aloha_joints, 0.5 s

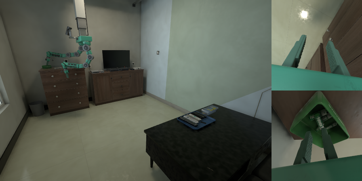R joints 25 45 28 27 156 100 114, 671 -523 1013, 32 -3 -95, -16 98 -8, 24. L joints -26 -16 36 78 48 -127 -100, 364 50 818, -7 -1 -100, 15 -99 0, 52. Torso joints 356. Base. Camera 479 2620 1279, -50 -81 -31, -85 53 0
[-0.447, -0.284, 0.633, 1.362, 0.830, -2.218, -1.751, 0.50, 0.441, 0.784, 0.493, 0.471, 2.718, 1.737, 1.991, 0.23, 0.356, 0.000, 0.000, 0.000]

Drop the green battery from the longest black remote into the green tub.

[-0.447, -0.266, 0.594, 1.381, 0.828, -2.215, -1.754, 0.50, 0.442, 0.643, 0.742, 0.537, 2.601, 1.979, 1.892, 0.23, 0.359, 0.000, 0.000, 0.000]
